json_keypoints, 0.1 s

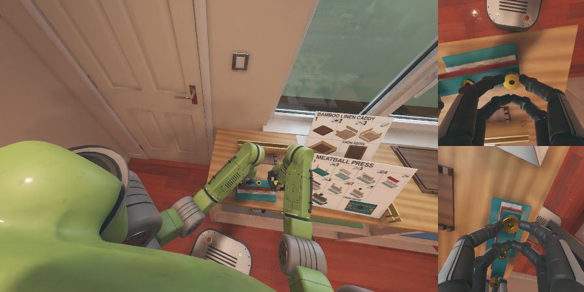R 459 -127 910, -4 6 -100, -85 -53 0, 23, tips 19 -19 146, 18 20 146, -18 5 141, -18 -5 141. L 429 25 910, 6 1 -100, -10 100 0, 21, tips 19 19 147, 18 -18 146, -18 -5 142, -18 5 142. Base. Camera 98 27 1613, 55 22 -81, 37 -93 0
{"right": {"points": [463.5, -134.0, 1029.6, 477.2, -116.1, 909.8, 441.1, -138.7, 909.9], "thumb": [18.6, -18.8, 146.2], "index": [18.4, 19.8, 145.9], "middle": [-18.4, 5.1, 141.3], "ring": [-18.4, -4.9, 141.1]}, "left": {"points": [421.2, 24.2, 1029.6, 426.8, 45.5, 909.8, 430.8, 4.5, 909.8], "thumb": [19.4, 19.5, 146.6], "index": [18.4, -17.7, 145.6], "middle": [-18.4, -4.9, 141.6], "ring": [-18.4, 5.2, 141.7]}, "base": [0.0, 0.0, 0.000]}

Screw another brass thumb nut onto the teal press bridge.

{"right": {"points": [467.6, -131.2, 1027.3, 481.0, -122.8, 907.5, 453.2, -123.7, 907.6], "thumb": [18.4, 8.6, 133.3], "index": [18.4, -19.1, 125.4], "middle": [-18.4, -15.7, 128.7], "ring": [-18.4, 16.5, 128.5]}, "left": {"points": [423.5, 19.7, 1028.1, 436.7, 27.8, 908.4, 426.7, 4.0, 908.5], "thumb": [18.5, -8.9, 133.4], "index": [18.4, 16.2, 127.8], "middle": [-18.4, 15.1, 129.6], "ring": [-18.4, -15.7, 129.6]}, "base": [0.2, -0.2, -0.001]}
